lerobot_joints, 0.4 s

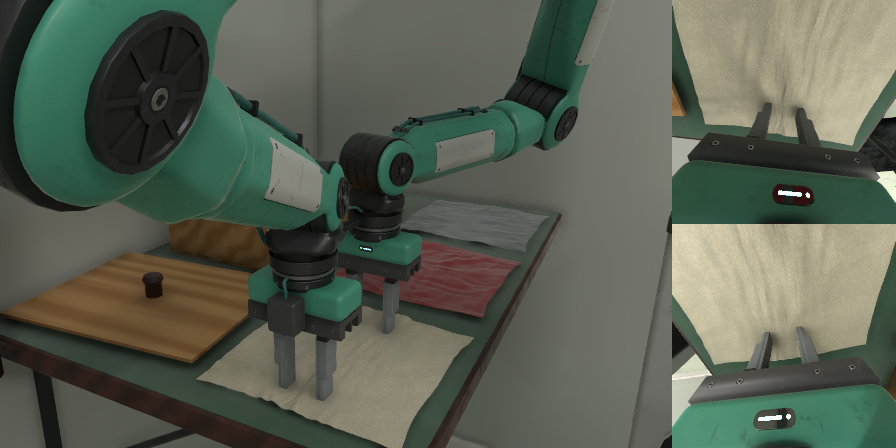R joints 13 10 -78 95 15 -88 -19, 256 58 13, 0 0 -100, 99 10 0, 37. L joints 8 49 -72 114 23 -69 -15, 241 224 13, 0 -1 -100, -99 -10 0, 36. Torso joints 840. Base. Camera -95 666 371, 53 -79 -31, -83 -56 1
{"right_j1.pos": 13.4, "right_j2.pos": 10.1, "right_j3.pos": -77.9, "right_j4.pos": 94.9, "right_j5.pos": 15.0, "right_j6.pos": -88.0, "right_j7.pos": -18.7, "right_grip.pos": 33, "left_j1.pos": 7.8, "left_j2.pos": 49.5, "left_j3.pos": -72.4, "left_j4.pos": 114.4, "left_j5.pos": 22.6, "left_j6.pos": -69.1, "left_j7.pos": -14.7, "left_grip.pos": 33, "t1.pos": 839.8, "forward.pos": 0.0, "left.pos": 0.0, "turn_left.pos": 0.0}

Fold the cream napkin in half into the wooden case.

{"right_j1.pos": 13.5, "right_j2.pos": 10.1, "right_j3.pos": -77.9, "right_j4.pos": 94.8, "right_j5.pos": 14.9, "right_j6.pos": -87.9, "right_j7.pos": -18.7, "right_grip.pos": 30, "left_j1.pos": 8.1, "left_j2.pos": 49.1, "left_j3.pos": -72.5, "left_j4.pos": 114.0, "left_j5.pos": 23.3, "left_j6.pos": -69.7, "left_j7.pos": -15.0, "left_grip.pos": 29, "t1.pos": 839.6, "forward.pos": 0.1, "left.pos": 0.2, "turn_left.pos": 0.0}
